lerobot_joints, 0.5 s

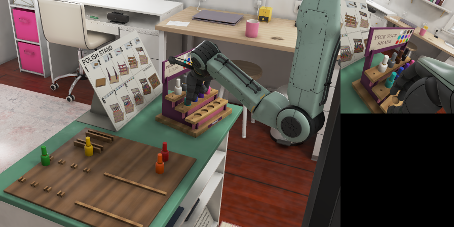R joints 47 -7 119 -29 -83 63, 316 -379 162, 19 -11 -98, -35 -94 4, 22, tips 19 36 149, 31 76 150, 8 77 150, -13 48 79. Torso joints 706. Base. Camera 480 900 803, -6 -87 -48, -100 6 2
{"j1.pos": 46.9, "j2.pos": -7.0, "j3.pos": 118.8, "j4.pos": -29.3, "j5.pos": -83.1, "j6.pos": 63.3, "grip.pos": 19, "thumb_x.pos": 19.3, "thumb_y.pos": 35.8, "thumb_z.pos": 148.5, "index_x.pos": 31.2, "index_y.pos": 76.2, "index_z.pos": 150.3, "middle_x.pos": 7.7, "middle_y.pos": 76.6, "middle_z.pos": 149.8, "ring_x.pos": -13.3, "ring_y.pos": 48.2, "ring_z.pos": 79.4, "t1.pos": 705.9, "forward.pos": 0.0, "left.pos": 0.0, "turn_left.pos": 0.0}

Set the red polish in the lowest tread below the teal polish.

{"j1.pos": 24.9, "j2.pos": -7.2, "j3.pos": 115.2, "j4.pos": -37.8, "j5.pos": -95.2, "j6.pos": 85.4, "grip.pos": 19, "thumb_x.pos": 19.4, "thumb_y.pos": 36.1, "thumb_z.pos": 148.6, "index_x.pos": 31.2, "index_y.pos": 76.2, "index_z.pos": 150.3, "middle_x.pos": 7.7, "middle_y.pos": 76.2, "middle_z.pos": 149.7, "ring_x.pos": -13.3, "ring_y.pos": 48.5, "ring_z.pos": 79.2, "t1.pos": 705.9, "forward.pos": 0.0, "left.pos": 0.1, "turn_left.pos": 0.0}
